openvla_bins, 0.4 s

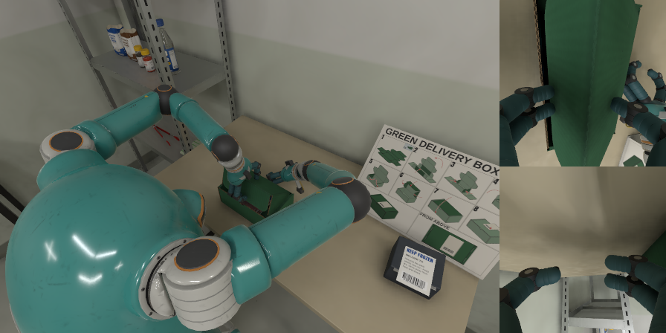R 112 25 1056, -39 4 92, -82 44 -37, 46, tips 0 -32 129, 12 31 130, -12 31 131. L -1 69 887, 28 50 82, 60 -76 26, 63, tips 0 40 138, 12 -39 139, -12 -39 139. Base. Camera 1573, -7 -71 -70

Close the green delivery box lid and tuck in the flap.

128 128 128 128 128 128 95 128 128 128 128 128 128 128 128 128 127 136 133 124 125 132 93 128 128 128 128 129 127 128 128 128 128 128 128
